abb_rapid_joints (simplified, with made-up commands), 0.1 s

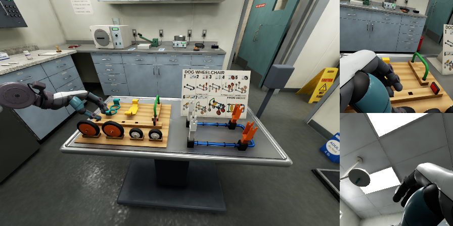R joints 49 27 45 94 141 -72 -54, 599 -557 308, 57 81 13, 0 -16 99, 50, tips 22 23 153, 30 93 155, 6 93 155. L joints 100 84 -65 113 102 -37 35, 709 346 175, 4 -65 -76, -100 -1 -4, 34, tips 21 -31 153, 34 -85 154, 9 -85 154. Torso joints 291. Base. Head 3 36. Camera 262 5 511, 81 4 -59, 5 -100 0
T_ROB_R: MoveAbsJ [49.4,26.5,45.2,94.4,140.9,-71.6,-54.5], v10, fine, tool0;
T_ROB_R: g_MoveTo 50.4;
T_ROB_R: Set_thumb [21.5,22.6,153.3];
T_ROB_R: Set_index [29.7,93.4,154.7];
T_ROB_R: Set_middle [5.9,93.4,154.5];
T_ROB_L: MoveAbsJ [99.6,83.6,-65.5,112.6,101.5,-36.9,35.1], v10, fine, tool0;
T_ROB_L: g_MoveTo 33.8;
T_ROB_L: Set_thumb [21.3,-30.7,153.4];
T_ROB_L: Set_index [33.9,-85.0,154.2];
T_ROB_L: Set_middle [8.8,-84.9,154.4];
Set_torso [291.0];
Set_base [0.0,0.0,0.0];
Set_head [3.1,36.0];

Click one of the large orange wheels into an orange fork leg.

T_ROB_R: g_MoveTo 51.0;
T_ROB_R: Set_index [29.7,93.7,154.7];
T_ROB_R: Set_middle [5.9,93.6,154.5];
T_ROB_L: MoveAbsJ [97.8,85.5,-64.2,107.9,108.6,-38.4,25.7], v400, fine, tool0;
T_ROB_L: g_MoveTo 33.9;
T_ROB_L: Set_thumb [21.4,-30.8,152.9];
T_ROB_L: Set_index [33.9,-85.2,154.2];
T_ROB_L: Set_middle [8.8,-85.1,154.2];
Set_base [0.0,-0.1,0.0];
Set_head [2.9,36.1];
